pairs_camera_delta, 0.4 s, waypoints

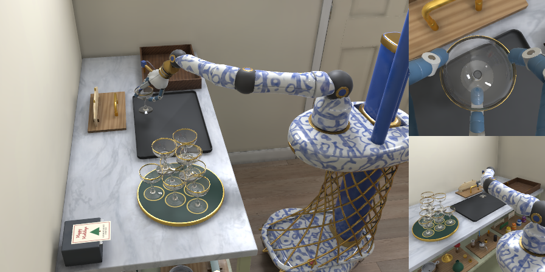R -260 -187 1969, -62 50 61, 62 -17 77, 69, tips 0 -46 146, 41 25 147, -28 17 146. Camera 1135, 1 -80 -60

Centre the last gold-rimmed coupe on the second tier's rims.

position x=+1 y=-17 z=-13 grip=-15 thumb thumb_x=+0 thumb_y=+9 thumb_z=-2 index index_x=-12 index_y=-9 index_z=-2 middle middle_x=+11 middle_y=-7 middle_z=-4
